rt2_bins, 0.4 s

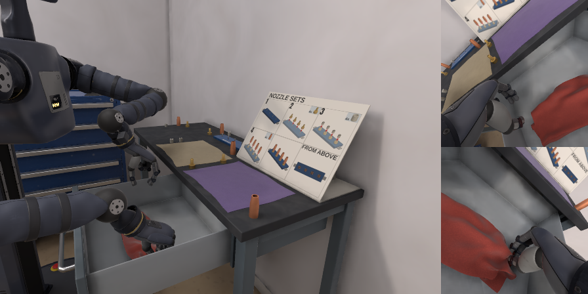R 430 -276 669, 0 -1 -100, 93 38 0, 0, tips 14 40 124, 24 52 124, 6 46 124, -10 43 56, -22 42 51. L 361 -39 782, -12 -5 -99, -92 -37 13, 35, tips 15 -22 124, 24 -72 125, 7 -72 125, -10 -41 66, -21 -39 60. Base. Camera 496 -831 1147, 15 94 -30, 99 -14 3

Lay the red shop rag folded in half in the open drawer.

0 127 128 144 128 128 128 255 128 128 128 128 128 128 128 128 128 128 128 128 128 128 128 128 128 128 128 128 128 161 128 128 128 128 128 128 128 128 128 128 128 128 128 128 128 128 128 128
